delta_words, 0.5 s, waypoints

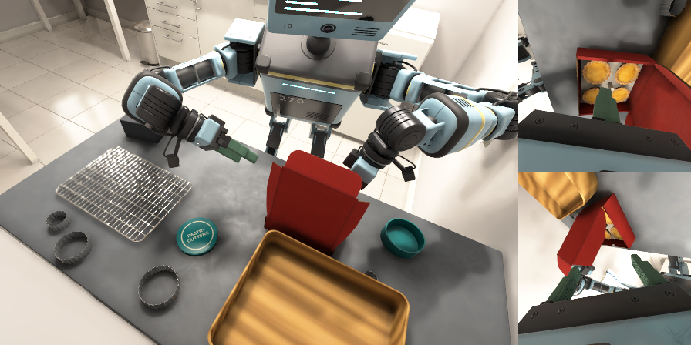R -11 437 432, 83 55 -9, -38 67 64, 92. L 237 515 398, -31 95 -8, -53 -25 -81, 0. Base. Camera 628, 4 75 66, 100 -6 0

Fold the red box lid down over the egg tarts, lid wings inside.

R right 46 up 1 near 36 tipaway 7 ccw 1 L right 66 up 45 near 71 tipaway 14 ccw 1 tipleft 5 B500500500
